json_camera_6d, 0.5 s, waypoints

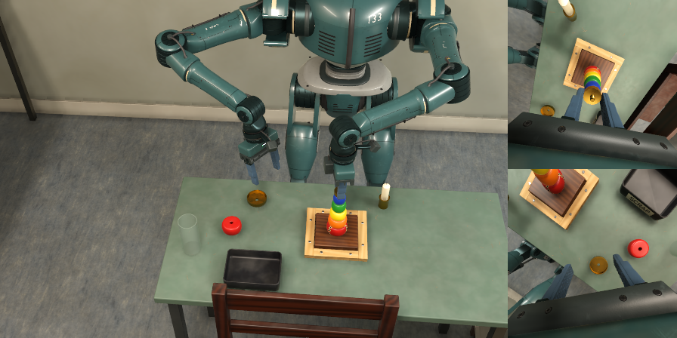R 34 10 1827, 20 80 57, -72 51 -46, 74. L 228 54 1706, 4 70 72, 6 71 -70, 31. Base. Camera 1464, -3 -70 -72
{"right": {"position": [0.034, 0.010, 1.827], "rotation": [0.660, 0.319, -0.680, -0.724, 0.514, -0.461], "gripper": 0.074}, "left": {"position": [0.228, 0.054, 1.706], "rotation": [0.997, -0.071, 0.008, 0.056, 0.714, -0.698], "gripper": 0.031}, "base": [0.000, 0.000, 0.000]}

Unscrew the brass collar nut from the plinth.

{"right": {"position": [0.034, 0.010, 1.827], "rotation": [0.660, 0.319, -0.680, -0.724, 0.513, -0.461], "gripper": 0.074}, "left": {"position": [0.227, 0.054, 1.706], "rotation": [0.564, 0.569, -0.599, -0.825, 0.427, -0.371], "gripper": 0.046}, "base": [0.000, 0.000, 0.000]}
